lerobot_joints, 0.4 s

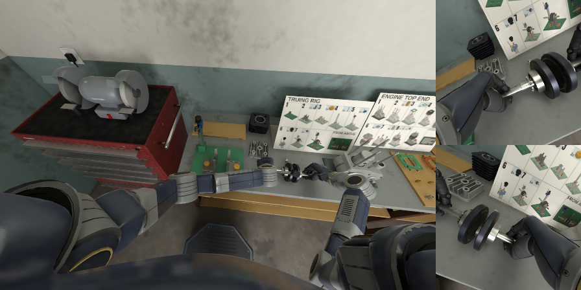R joints 88 20 -57 78 49 -66 -34, 438 -400 34, 0 26 -97, 100 -3 0, 0, tips 16 43 122, 20 52 125, 4 47 123, -12 48 122, -28 50 109. L joints -29 39 -56 55 -3 -59 88, 444 -222 33, -1 -25 -97, -100 3 0, 0, tips 15 -47 122, 19 -55 125, 5 -50 123, -12 -49 122, -28 -51 109. Torso joints 660. Base. Camera 105 5 730, 56 6 -82, 11 -99 0
{"right_j1.pos": 88.0, "right_j2.pos": 20.0, "right_j3.pos": -56.5, "right_j4.pos": 78.3, "right_j5.pos": 49.1, "right_j6.pos": -65.9, "right_j7.pos": -33.8, "right_grip.pos": 0, "right_thumb_x.pos": 15.6, "right_thumb_y.pos": 43.3, "right_thumb_z.pos": 121.7, "right_index_x.pos": 20.5, "right_index_y.pos": 52.4, "right_index_z.pos": 124.6, "right_middle_x.pos": 4.0, "right_middle_y.pos": 46.6, "right_middle_z.pos": 122.8, "right_ring_x.pos": -12.2, "right_ring_y.pos": 48.3, "right_ring_z.pos": 121.7, "right_little_x.pos": -28.0, "right_little_y.pos": 50.2, "right_little_z.pos": 109.3, "left_j1.pos": -28.6, "left_j2.pos": 39.2, "left_j3.pos": -55.9, "left_j4.pos": 54.7, "left_j5.pos": -3.5, "left_j6.pos": -59.1, "left_j7.pos": 87.9, "left_grip.pos": 0, "left_thumb_x.pos": 14.6, "left_thumb_y.pos": -46.9, "left_thumb_z.pos": 121.8, "left_index_x.pos": 19.4, "left_index_y.pos": -54.5, "left_index_z.pos": 124.8, "left_middle_x.pos": 5.1, "left_middle_y.pos": -50.3, "left_middle_z.pos": 123.4, "left_ring_x.pos": -12.3, "left_ring_y.pos": -49.2, "left_ring_z.pos": 121.9, "left_little_x.pos": -27.9, "left_little_y.pos": -51.5, "left_little_z.pos": 109.3, "t1.pos": 659.8, "forward.pos": 0.0, "left.pos": 0.0, "turn_left.pos": 0.0}

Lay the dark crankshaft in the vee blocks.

{"right_j1.pos": 88.1, "right_j2.pos": 20.0, "right_j3.pos": -56.5, "right_j4.pos": 78.4, "right_j5.pos": 49.2, "right_j6.pos": -66.1, "right_j7.pos": -33.9, "right_grip.pos": 0, "right_thumb_x.pos": 19.6, "right_thumb_y.pos": 71.3, "right_thumb_z.pos": 106.7, "right_index_x.pos": 19.3, "right_index_y.pos": 31.7, "right_index_z.pos": 114.2, "right_middle_x.pos": 4.4, "right_middle_y.pos": 41.3, "right_middle_z.pos": 120.3, "right_ring_x.pos": -12.2, "right_ring_y.pos": 48.2, "right_ring_z.pos": 121.7, "right_little_x.pos": -27.0, "right_little_y.pos": 49.2, "right_little_z.pos": 109.4, "left_j1.pos": -28.5, "left_j2.pos": 39.1, "left_j3.pos": -55.9, "left_j4.pos": 55.3, "left_j5.pos": -3.6, "left_j6.pos": -59.4, "left_j7.pos": 87.8, "left_grip.pos": 0, "left_thumb_x.pos": 20.2, "left_thumb_y.pos": -76.1, "left_thumb_z.pos": 104.2, "left_index_x.pos": 19.9, "left_index_y.pos": -34.7, "left_index_z.pos": 115.6, "left_middle_x.pos": 5.2, "left_middle_y.pos": -44.1, "left_middle_z.pos": 120.0, "left_ring_x.pos": -12.3, "left_ring_y.pos": -48.9, "left_ring_z.pos": 121.9, "left_little_x.pos": -27.8, "left_little_y.pos": -51.3, "left_little_z.pos": 109.3, "t1.pos": 660.2, "forward.pos": -0.2, "left.pos": 0.0, "turn_left.pos": 0.0}
